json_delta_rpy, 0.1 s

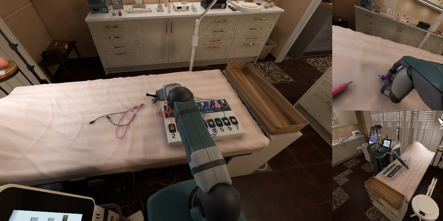R 812 76 0, 17 36 -92, 91 -41 1, 0, tips 18 36 106, 19 58 107, 7 45 63. Base. Head -12 49. Camera 16 156 798, 64 -14 -75, -21 -98 0

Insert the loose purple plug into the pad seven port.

{"arm": {"position": {"x": -0.4, "y": -0.7, "z": 0.2}, "rotation": {"roll": -2.5, "pitch": 0.9, "yaw": 2.6}, "thumb": {"thumb_x": 1.0, "thumb_y": 1.1, "thumb_z": -1.0}, "index": {"index_x": 1.0, "index_y": 0.0, "index_z": -1.0}}}
